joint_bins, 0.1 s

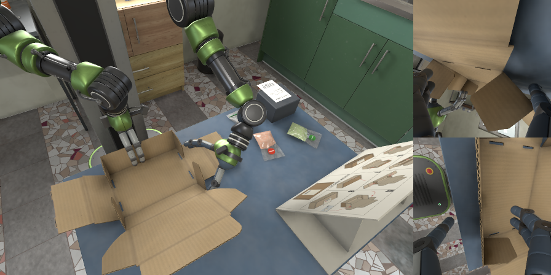R joints -33 -5 92 12 -106 34, 372 -33 56, 31 0 -95, 95 1 31, 100, tips 0 -59 145, 12 58 147, -12 58 146. L joints 9 21 38 66 -59 144, 520 103 33, -31 -75 -59, 95 -26 -17, 126, tips 0 89 136, 12 -88 138, -12 -88 138. Torso joints 759. Base. Camera 852 -83 640, -53 36 -77, 53 85 3

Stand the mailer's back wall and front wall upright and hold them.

128 127 129 128 128 128 207 128 128 128 128 128 128 128 128 128 128 128 128 128 128 128 255 128 128 128 128 128 128 128 128 128 128 128 128 128
